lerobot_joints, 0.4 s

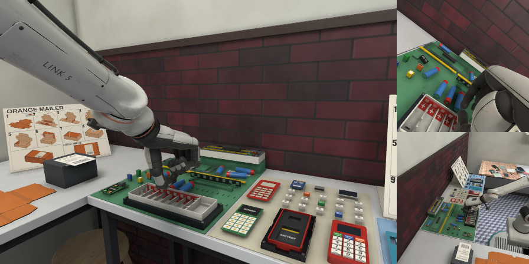R joints -16 -10 128 -38 22 35, 579 123 45, 17 1 -99, 99 2 17, 0, tips 24 54 155, 26 80 157, 9 61 105, -14 57 94, -30 55 85. Torso joints 291. Base. Camera 97 -271 309, 83 53 -20, 53 -85 -3
{"j1.pos": -15.6, "j2.pos": -10.2, "j3.pos": 127.7, "j4.pos": -38.1, "j5.pos": 22.4, "j6.pos": 35.2, "grip.pos": 0, "thumb_x.pos": 23.8, "thumb_y.pos": 54.0, "thumb_z.pos": 154.7, "index_x.pos": 26.0, "index_y.pos": 80.2, "index_z.pos": 157.3, "middle_x.pos": 9.2, "middle_y.pos": 61.2, "middle_z.pos": 105.4, "ring_x.pos": -13.9, "ring_y.pos": 57.4, "ring_z.pos": 93.9, "little_x.pos": -30.4, "little_y.pos": 55.3, "little_z.pos": 84.5, "t1.pos": 291.4, "forward.pos": 0.0, "left.pos": 0.0, "turn_left.pos": 0.0}

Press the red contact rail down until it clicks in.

{"j1.pos": -15.6, "j2.pos": -8.8, "j3.pos": 129.2, "j4.pos": -42.2, "j5.pos": 19.7, "j6.pos": 41.1, "grip.pos": 0, "thumb_x.pos": 23.9, "thumb_y.pos": 54.0, "thumb_z.pos": 154.7, "index_x.pos": 25.3, "index_y.pos": 79.9, "index_z.pos": 157.1, "middle_x.pos": 9.2, "middle_y.pos": 61.4, "middle_z.pos": 105.2, "ring_x.pos": -13.9, "ring_y.pos": 57.4, "ring_z.pos": 93.6, "little_x.pos": -29.8, "little_y.pos": 55.4, "little_z.pos": 84.4, "t1.pos": 291.5, "forward.pos": 0.0, "left.pos": 0.0, "turn_left.pos": 0.0}
